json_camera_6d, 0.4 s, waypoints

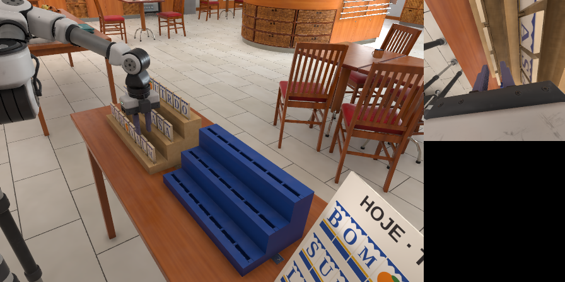R -225 -39 950, -3 85 53, 82 -28 50, 26. Base. Camera 592, 2 -85 -52
{"arm": {"position": [-0.225, -0.039, 0.950], "rotation": [-0.571, -0.446, 0.689, 0.820, -0.280, 0.498], "gripper": 0.026}, "base": [0.000, 0.000, 0.000]}

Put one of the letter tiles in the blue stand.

{"arm": {"position": [-0.228, 0.006, 0.977], "rotation": [-0.569, -0.439, 0.695, 0.822, -0.284, 0.494], "gripper": 0.026}, "base": [0.000, 0.000, 0.000]}
